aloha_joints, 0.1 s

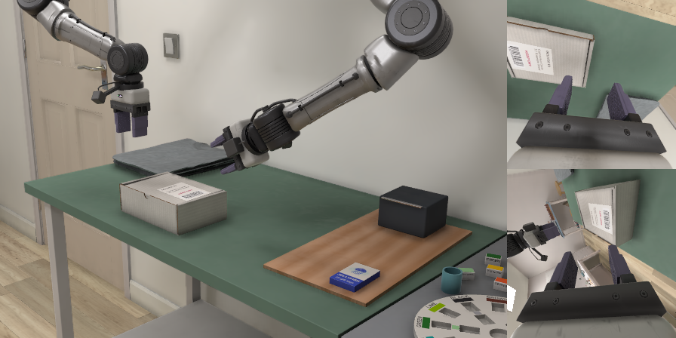R joints -4 56 -110 108 -114 -21 14, -106 -149 989, 0 86 -50, 0 -50 -86, 52. L joints -50 40 -63 124 -32 -71 77, -134 159 1004, 0 0 -100, 0 100 0, 59. Torso joints 654. Base. Camera -997 -1097 1339, 69 67 -28, 70 -72 1
[-0.877, 0.700, -1.094, 2.168, -0.551, -1.247, 1.346, 0.62, -0.065, 0.971, -1.912, 1.884, -1.996, -0.374, 0.241, 0.56, 0.654, 0.000, 0.000, 0.000]

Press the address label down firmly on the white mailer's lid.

[-0.880, 0.703, -1.094, 2.170, -0.551, -1.245, 1.348, 1.00, -0.060, 0.971, -1.919, 1.884, -2.003, -0.378, 0.252, 0.93, 0.654, 0.000, 0.000, 0.000]
